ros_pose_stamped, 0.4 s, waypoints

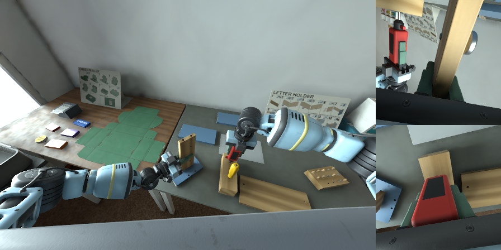R 438 -238 919, 0 0 -100, -29 -96 0, 42. L 458 -27 894, 52 -85 2, 85 52 0, 16. Base. Head -3 45. Camera 123 -4 1423, 71 -4 -70, -5 -100 0
right_pose: {position: {x: 0.4377, y: -0.2378, z: 0.9195}, orientation: {x: 0.989, y: -0.148, z: -0.001, w: 0.002}}
right_gripper: {position: 0.0418}
left_pose: {position: {x: 0.4585, y: -0.0274, z: 0.8943}, orientation: {x: 0.343, y: 0.612, z: -0.348, w: 0.622}}
left_gripper: {position: 0.0159}
base: {forward: 0.0000, left: 0.0000, turn_left: 0.000}
head: {pan: -0.052, tilt: 0.778}

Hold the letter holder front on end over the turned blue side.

right_pose: {position: {x: 0.4386, y: -0.2379, z: 0.9205}, orientation: {x: 0.989, y: -0.148, z: -0.001, w: 0.002}}
right_gripper: {position: 0.0321}
left_pose: {position: {x: 0.4587, y: -0.0276, z: 0.8930}, orientation: {x: 0.344, y: 0.615, z: -0.348, w: 0.618}}
left_gripper: {position: 0.0000}
base: {forward: -0.0001, left: -0.0001, turn_left: 0.000}
